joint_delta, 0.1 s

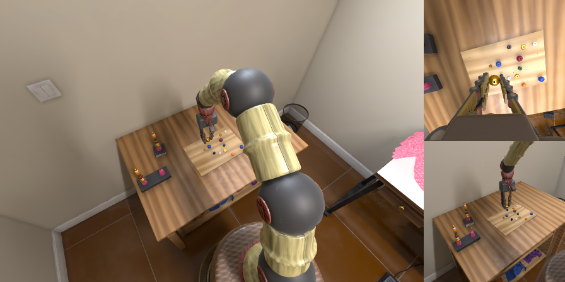R joints -8 28 32 78 0 42 -3, 660 88 148, 0 0 -100, 19 -98 0, 28. Torso joints 256. Base. Camera 52 179 977, 57 -11 -81, -18 -98 0

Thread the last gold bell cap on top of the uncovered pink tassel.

R455477498516509512513491 B500500500
